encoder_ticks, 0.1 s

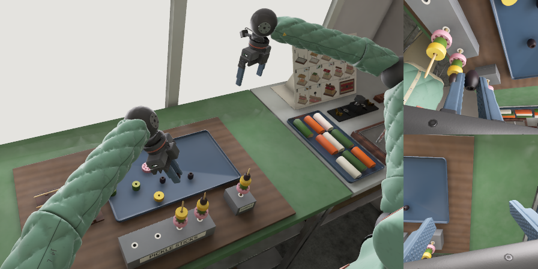R joints 131 50 -112 95 -64 98 -138, 762 -337 1197, 0 0 -100, 0 -100 0, 110. L joints 122 45 -110 110 141 -81 96, 632 114 1088, -39 -32 -87, 63 -78 1, 19. Torso joints 542. Base. Camera 208 533 1809, 48 -56 -67, -68 -72 12
3536,2622,775,3130,1315,3164,474,110,3432,2557,800,3298,3656,1123,3137,19,542,0,0,2048

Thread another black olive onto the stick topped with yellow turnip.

3535,2622,775,3131,1314,3164,473,110,3454,2610,798,3323,3660,1087,3130,18,543,0,0,2048
